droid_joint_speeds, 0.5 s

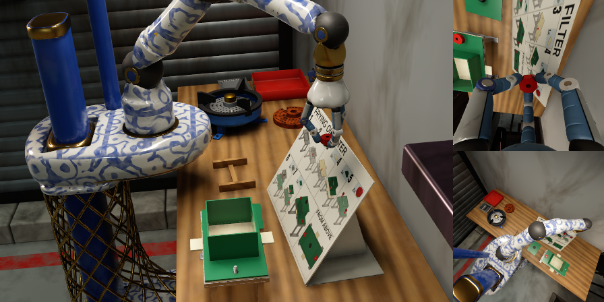R joints 31 38 -14 72 10 72 -26, 488 -342 320, 0 2 -100, 95 -32 0, 25, tips 0 -21 146, 19 10 146, -17 10 146. Torso joints 593. Base. Camera 222 -1475 939, 3 87 -49, 100 -7 -6

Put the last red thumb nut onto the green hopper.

[0.47, 0.00, -0.07, 0.01, 0.04, 0.01, -0.41, 0.93, 0.000, -0.001, 0.001, 0.002, 0.002, 0.002, -0.002, 0.002, 0.002, 0.000, 0.000, 0.000, 0.000]
